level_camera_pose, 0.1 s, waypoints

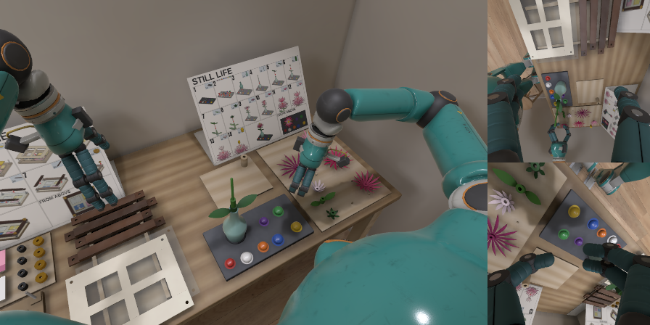R 135 593 452, -20 97 -11, -32 -17 -93, 35, tips 0 -27 130, 12 26 131, -12 25 131. L -265 406 345, 18 98 6, -32 1 95, 126, tips 0 75 145, 12 -74 147, -12 -74 147. Base. Camera 750, -1 75 66, 100 1 0
R534648363480597489468483407035t500500500i500500500m500500500 L434602336518598506468501595126t500500500i500500500m500500500 B500500500

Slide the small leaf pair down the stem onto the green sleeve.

R544657367486599495447488416035 L434602336518598505468501595126
